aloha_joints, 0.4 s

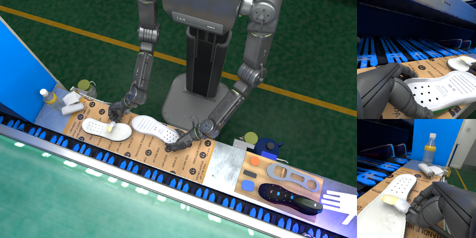R joints -4 5 -10 82 -45 -64 130, 455 -294 23, 54 -3 -84, -3 -100 2, 11, tips 15 24 105, 18 49 105, 4 46 105, -11 43 102, -23 44 92. L joints 8 11 -29 66 80 -31 -18, 448 4 26, -14 -75 -64, -98 18 0, 70, tips 14 2 104, 18 -80 105, 4 -81 105, -10 -81 102, -23 -78 90. Torso joints 854. Base. Camera 781 188 1252, -33 -14 -93, -34 94 -2
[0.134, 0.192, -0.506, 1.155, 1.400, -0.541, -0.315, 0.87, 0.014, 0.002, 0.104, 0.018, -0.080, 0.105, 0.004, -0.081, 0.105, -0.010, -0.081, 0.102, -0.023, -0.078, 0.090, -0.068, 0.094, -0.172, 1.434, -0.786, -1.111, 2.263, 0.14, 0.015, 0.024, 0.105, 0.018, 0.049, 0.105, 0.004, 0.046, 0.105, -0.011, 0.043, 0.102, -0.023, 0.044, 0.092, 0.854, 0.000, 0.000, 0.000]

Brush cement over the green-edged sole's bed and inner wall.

[0.135, 0.192, -0.507, 1.156, 1.398, -0.542, -0.309, 0.70, 0.013, -0.001, 0.104, 0.018, -0.080, 0.106, 0.004, -0.080, 0.105, -0.010, -0.079, 0.102, -0.024, -0.078, 0.091, -0.068, 0.112, -0.188, 1.475, -0.760, -1.156, 2.238, 0.00, 0.017, 0.059, 0.088, 0.017, 0.031, 0.097, 0.004, 0.036, 0.100, -0.010, 0.038, 0.099, -0.023, 0.043, 0.092, 0.853, 0.000, 0.000, 0.000]
